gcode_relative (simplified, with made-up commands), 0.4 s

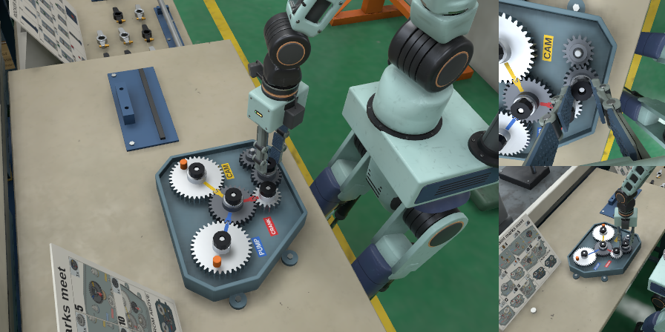R 298 -32 101, 0 -1 -100, -91 -42 0, 31. Base. Camera 605 551 828, -27 -60 -75, -94 34 7

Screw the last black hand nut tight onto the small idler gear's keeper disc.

G91 G1 X0.0 Y0.0 Z0.0 A0.0 B0.0 C0.0 S46.0
